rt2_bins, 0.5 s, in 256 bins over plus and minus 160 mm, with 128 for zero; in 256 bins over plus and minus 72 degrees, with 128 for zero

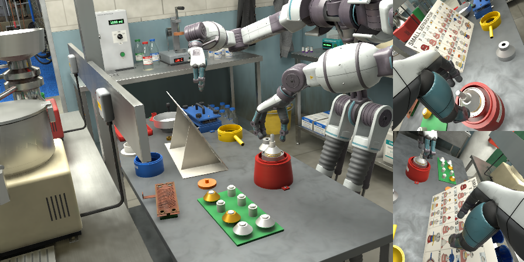R 571 -279 302, 0 0 -100, 50 86 0, 26, tips 22 26 153, 22 90 155, 9 54 92. L 505 180 187, 2 3 -100, -42 91 2, 63, tips 22 -16 154, 34 -100 155, 9 -100 155. Base. Camera 1265 1349 716, -35 -88 -34, -91 40 -9

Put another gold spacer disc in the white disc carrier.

0 128 128 128 128 128 128 198 128 128 128 128 128 128 128 128 128 188 133 135 127 128 137 106 128 128 128 128 128 128 128 128 128 128 128 128
